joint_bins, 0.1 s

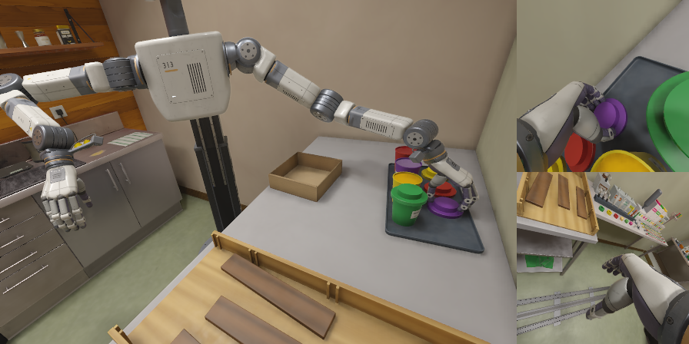R joints 99 86 -125 129 44 -40 49, 431 -319 164, 1 0 -100, 97 26 1, 91, tips 15 -6 125, 21 100 126, 4 99 126, -13 100 122, -28 99 105. L joints 21 49 2 48 39 -46 10, 516 717 32, 0 0 -100, -77 -63 0, 55, tips 15 -11 125, 21 -81 125, 4 -81 125, -12 -82 122, -27 -83 111. Torso joints 780. Base. Camera 1010 143 512, -88 5 -48, 13 98 -13

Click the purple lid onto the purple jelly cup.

128 128 128 128 128 128 128 239 128 128 128 128 128 128 128 128 128 128 128 128 128 128 128 123 131 130 137 128 123 132 97 129 119 127 127 133 128 128 131 128 128 132 128 128 132 128 128 128 128 128
